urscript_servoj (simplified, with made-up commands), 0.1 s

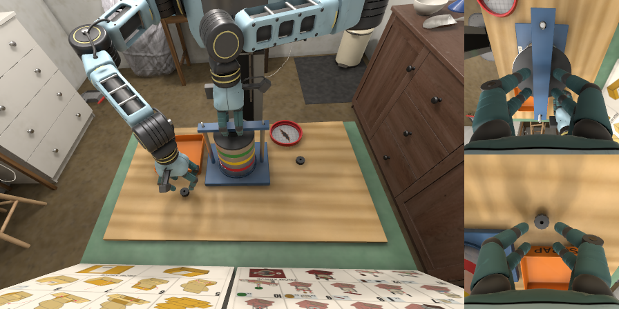R joints 85 32 -100 76 -91 76 -48, 552 -172 856, 0 0 -100, 3 -100 0, 38, tips 19 -27 131, 19 27 131, -19 27 131, -19 -27 131. L joints 99 13 -91 84 -82 91 72, 470 -10 1006, 0 0 -100, 100 2 0, 32, tips 18 25 130, 19 -24 130, -19 -24 131, -19 24 130. Torso joints 688. Base. Camera 853 37 1404, -58 -9 -81, -3 100 -9
right: servoj([1.4838, 0.5559, -1.7492, 1.3178, -1.5929, 1.3305, -0.8327])
right: rq_move(169)
right: set_thumb([0.019, -0.027, 0.131])
right: set_index([0.019, 0.027, 0.131])
right: set_middle([-0.019, 0.027, 0.131])
right: set_ring([-0.019, -0.027, 0.131])
left: servoj([1.7224, 0.2189, -1.5964, 1.4580, -1.4290, 1.5963, 1.2563])
left: rq_move(181)
left: set_thumb([0.018, 0.025, 0.130])
left: set_index([0.019, -0.024, 0.130])
left: set_middle([-0.019, -0.024, 0.131])
left: set_ring([-0.019, 0.024, 0.130])
set_torso([0.688])
set_base([0.000, 0.000, 0.0000])

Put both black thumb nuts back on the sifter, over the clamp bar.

left: rq_move(168)
left: set_thumb([0.018, 0.027, 0.131])
left: set_index([0.019, -0.027, 0.131])
left: set_middle([-0.019, -0.027, 0.132])
left: set_ring([-0.019, 0.027, 0.131])
